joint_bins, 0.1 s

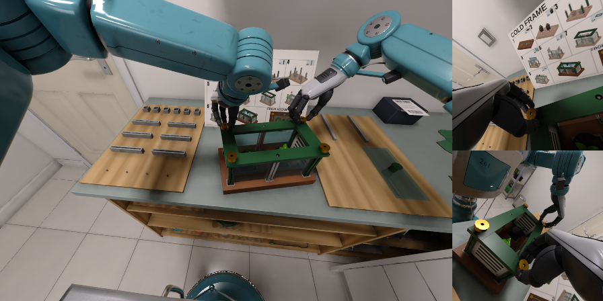R joints 107 32 -85 56 126 -92 -78, 589 -188 978, 0 1 -100, -27 96 1, 23, tips 15 28 124, 24 67 125, 7 65 125. L joints 131 9 -109 98 84 -91 122, 535 45 976, 0 -1 -100, -80 -60 0, 22, tips 15 -28 124, 24 -65 126, 7 -65 125. Torso joints 207. Base. Head 6 49. Camera 190 8 1257, 66 7 -75, 10 -100 0

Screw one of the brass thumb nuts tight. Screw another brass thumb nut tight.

128 123 128 119 127 121 118 48 128 127 128 128 126 128 128 126 128 127 125 128 124 130 125 134 40 128 127 128 128 130 128 128 129 128 128 128 128 128 128 128
